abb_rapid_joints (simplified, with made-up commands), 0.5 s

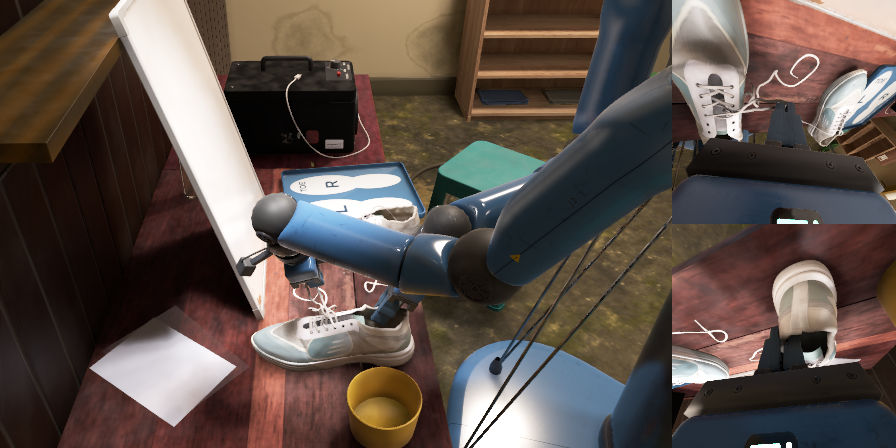R joints -44 -7 97 -15 -70 40, 394 14 57, 42 6 -91, -12 99 1, 8. L joints -14 22 68 27 -92 -145, 522 1 102, -14 -43 -89, 37 -86 36, 2. Torso joints 497. Base. Camera 293 772 825, 19 -78 -60, -97 -25 1
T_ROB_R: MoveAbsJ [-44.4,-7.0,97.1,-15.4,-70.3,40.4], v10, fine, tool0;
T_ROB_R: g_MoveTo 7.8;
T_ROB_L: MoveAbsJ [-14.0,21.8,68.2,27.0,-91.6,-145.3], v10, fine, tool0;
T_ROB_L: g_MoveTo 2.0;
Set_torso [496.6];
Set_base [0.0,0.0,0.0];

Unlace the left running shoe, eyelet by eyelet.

T_ROB_R: MoveAbsJ [-44.1,-7.1,96.6,-15.1,-69.7,40.1], v10, fine, tool0;
T_ROB_R: g_MoveTo 0.0;
T_ROB_L: MoveAbsJ [-14.0,21.7,68.2,26.9,-91.4,-145.4], v10, fine, tool0;
T_ROB_L: g_MoveTo 19.0;
Set_base [0.1,0.0,0.0];
